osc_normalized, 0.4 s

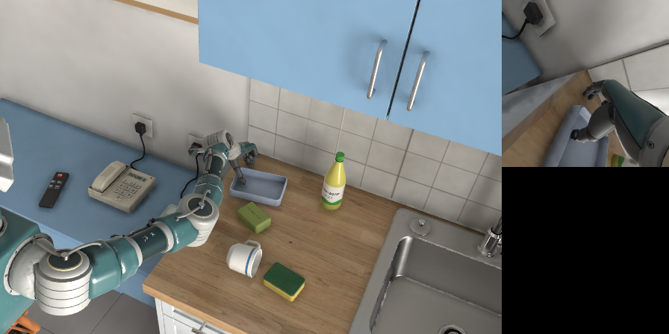R 798 -196 930, 9 -39 -92, 97 23 0, 76, tips 15 0 124, 24 91 125, 6 91 125, -10 40 65, -22 39 58. Camera -319 -710 2096, 67 30 -68, 44 -90 4

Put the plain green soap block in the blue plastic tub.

[0.001, 0.000, 0.028, 0.000, 0.000, 0.000, -0.66, 0.000, 0.006, 0.000, 0.000, 0.000, 0.000, 0.000, 0.000, 0.000, 0.000, 0.000, 0.000, 0.000, 0.000, 0.000]
